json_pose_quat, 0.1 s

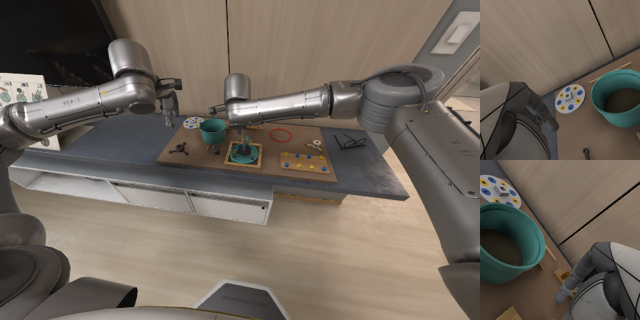R 695 108 92, 7 -15 -99, 95 30 2, 10, tips 15 31 134, 16 70 135, 7 46 77, -11 44 71. L 596 320 170, 0 0 -100, -97 -26 0, 36, tips 13 -14 126, 16 -87 128, 7 -47 80, -11 -43 71. Base. Head 9 45. Camera 136 15 480, 69 11 -71, 15 -99 0
{"right": {"position": [0.695, 0.108, 0.092], "rotation": [0.073, 0.589, 0.804, -0.039], "gripper": 0.010, "thumb": [0.015, 0.031, 0.134], "index": [0.016, 0.070, 0.135], "middle": [0.007, 0.046, 0.077], "ring": [-0.011, 0.044, 0.071]}, "left": {"position": [0.596, 0.320, 0.170], "rotation": [0.001, -0.792, 0.610, 0.002], "gripper": 0.036, "thumb": [0.013, -0.014, 0.126], "index": [0.016, -0.087, 0.128], "middle": [0.007, -0.047, 0.080], "ring": [-0.011, -0.043, 0.071]}, "base": [0.000, 0.000, 0.000], "head": [0.154, 0.789]}

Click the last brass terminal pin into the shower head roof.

{"right": {"position": [0.749, 0.109, 0.090], "rotation": [0.073, 0.647, 0.758, -0.041], "thumb": [0.016, 0.032, 0.134], "index": [0.016, 0.069, 0.135], "middle": [0.007, 0.046, 0.078], "ring": [-0.011, 0.043, 0.070]}, "left": {"position": [0.596, 0.319, 0.169], "gripper": 0.037, "thumb": [0.013, -0.015, 0.126], "ring": [-0.011, -0.043, 0.072]}}
